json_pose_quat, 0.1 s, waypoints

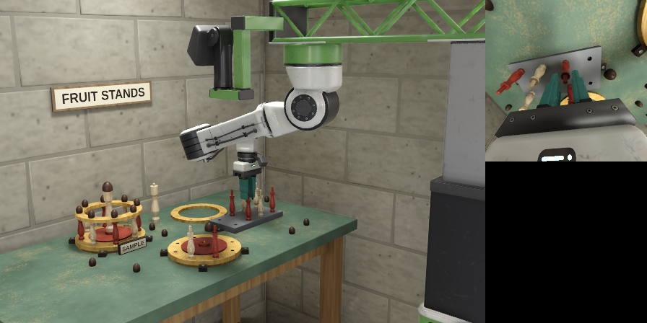R 781 -249 112, 0 0 -100, 0 100 0, 25. Base. Camera -462 1088 625, 67 -71 -21, -73 -69 -1
{"arm": {"position": [0.781, -0.249, 0.112], "rotation": [0.001, -0.002, -1.000, -0.001], "gripper": 0.025}, "base": [0.000, 0.000, 0.000]}

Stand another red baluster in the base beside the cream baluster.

{"arm": {"position": [0.781, -0.249, 0.108], "rotation": [0.000, 0.000, -1.000, 0.000], "gripper": 0.000}, "base": [0.000, 0.001, 0.000]}
